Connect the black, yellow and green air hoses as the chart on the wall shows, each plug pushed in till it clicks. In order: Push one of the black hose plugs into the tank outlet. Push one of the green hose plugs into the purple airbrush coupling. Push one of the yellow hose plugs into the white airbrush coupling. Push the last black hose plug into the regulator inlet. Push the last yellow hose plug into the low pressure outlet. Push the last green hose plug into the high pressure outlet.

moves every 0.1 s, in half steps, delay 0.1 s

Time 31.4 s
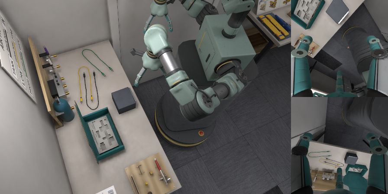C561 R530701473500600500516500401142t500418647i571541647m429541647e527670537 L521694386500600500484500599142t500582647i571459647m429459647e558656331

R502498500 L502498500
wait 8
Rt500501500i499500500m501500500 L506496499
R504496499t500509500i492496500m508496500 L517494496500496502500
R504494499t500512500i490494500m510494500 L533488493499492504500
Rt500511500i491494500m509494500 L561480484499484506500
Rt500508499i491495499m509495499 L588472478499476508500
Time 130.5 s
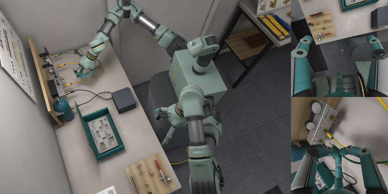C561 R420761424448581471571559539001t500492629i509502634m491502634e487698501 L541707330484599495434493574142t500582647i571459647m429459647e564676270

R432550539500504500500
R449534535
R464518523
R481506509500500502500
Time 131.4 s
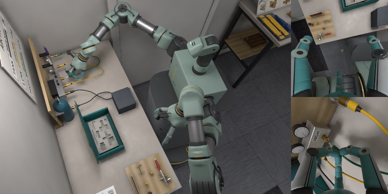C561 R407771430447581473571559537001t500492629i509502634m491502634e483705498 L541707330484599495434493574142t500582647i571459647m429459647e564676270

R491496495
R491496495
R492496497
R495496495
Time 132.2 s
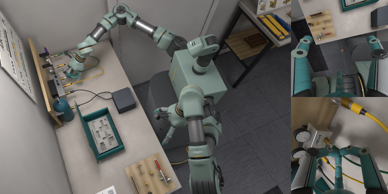C561 R404770429449582475574557537001t500492629i509502634m491502634e481705494 L541707330484599495434493574142t500582647i571459647m429459647e564676270

R485492490m518493486
Rt500506496
R493494495t500506497
R493496495500500502500
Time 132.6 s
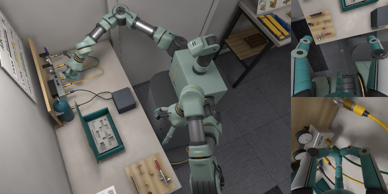C561 R403770428450583475574556537001t500493629i509503634m491503634e480705492 L541707330484598495434493574142t500582647i571459647m429459647e563676270

hold
Ri482491486
R493496495m518491486
R489496492
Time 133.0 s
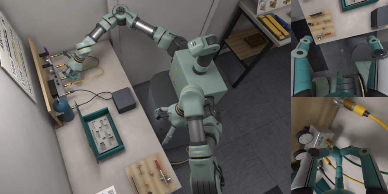C561 R403770428449583475574556536001t500494629i509504634m491504634e480705492 L541707330484599495434493574142t500582647i571459647m429459647e563676270

R483496490
R479496489
R476496487
R480498487t500505496
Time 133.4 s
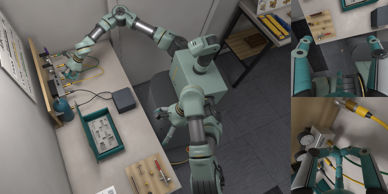C561 R401770428450583475574556536001t500494629i509505634m491504634e480705491 L541707330484598495434493574142t500582647i571459647m429459647e563676270

R479496489m519490485
R479498489
R483498492
R491498495
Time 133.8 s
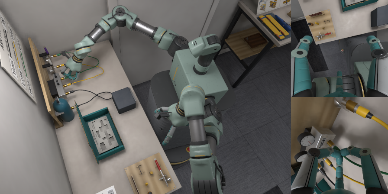C561 R401770428450583475575556536001t500495629i508506634m491505634e479705490 L541707330483598495434493574142t500582647i571459647m429459647e563676270

R498500498
R506500503
R508500503
R510498503
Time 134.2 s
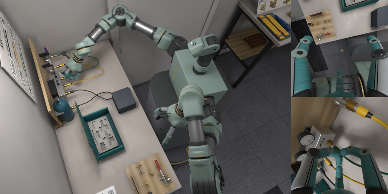C561 R401770428449582475574557537001t500494629i509504634m491504634e480705491 L541707330484599495433493574142t500582647i571459647m429459647e563676270

R508498503
Rt500506496
hold
Ri482492485
hold
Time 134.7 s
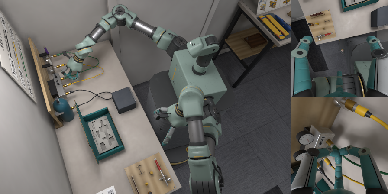C561 R402770428449582475574557537001t500493630i508503634m491502635e480705492 L541707330484599495433493574142t500582647i571459647m429459647e564676270

hold
Rt500505496i484493486m516494486
Rt500497500i495500493m505500493
Rt500487503i508507497m493508497
Rt500484503i512510499m488510499
Rt500485503i514510500m487511500
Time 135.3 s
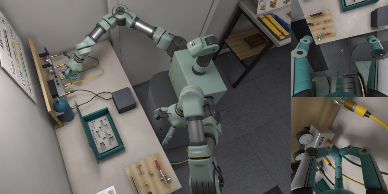C561 R402770428449582475574557537004t500489630i509503632m491503632e480705493 L541707330484599495434493574142t500582647i571459647m429459647e564676270

Rt500492501i508505501m492505501
Rt500498500
Rt500501500
hold
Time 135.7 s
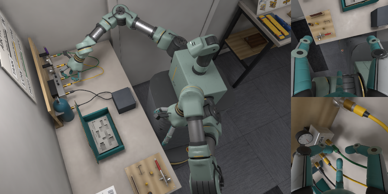C561 R402770428449582475574557537033t500475633i521512632m479512632e481705493 L541707330484599495434493574142t500582647i571459647m429459647e564676270

hold
R504492501
R510482503e502488500
R517466506e509474507
R527444512e516466516
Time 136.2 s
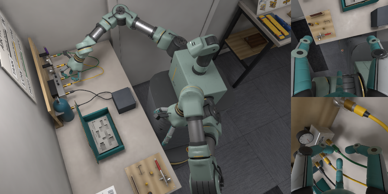C561 R403770428449582475574557537033t500476633i521512632m479512632e481704493 L541707330484599495434493574142t500582647i571459647m429459647e564676270

R540428518
R553416526
R566412531
R578410537
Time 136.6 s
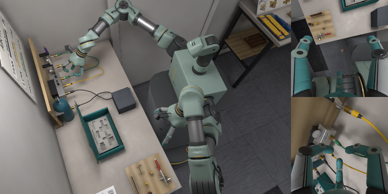C561 R408759431449582475574557536033t500476633i521512632m479512632e485698498 L541707330484599495434493574142t500582647i571459647m429459647e564676270

R584412538
R586416538
R574428533
R557444526
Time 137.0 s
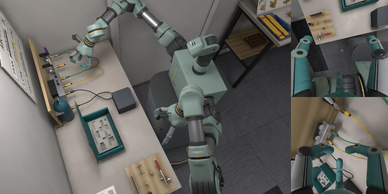C561 R420746437448582475573557536033t500476633i521512632m479512632e495692508 L541707330484599495434493574142t500582647i571459647m429459647e564676270

R536464515
R519480507
hold
hold
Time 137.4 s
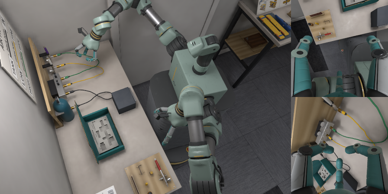C561 R429737441449582475574557536033t500476633i521512632m479512632e500691513 L541707330484599495434493574142t500582647i571459647m429459647e564676270

hold
hold
hold
hold
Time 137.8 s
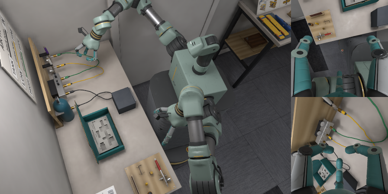C561 R429737441449582475574557537033t500476633i521512632m479512632e500690513 L541707330484599495433493574142t500582647i571459647m429459647e563676270

hold
hold
hold
hold
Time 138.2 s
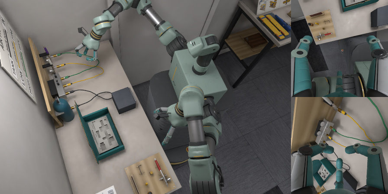C561 R429737441449582475574557537033t500476633i521512632m479512632e500690513 L541707330484599495434493574142t500582647i571459647m429459647e563676270

done
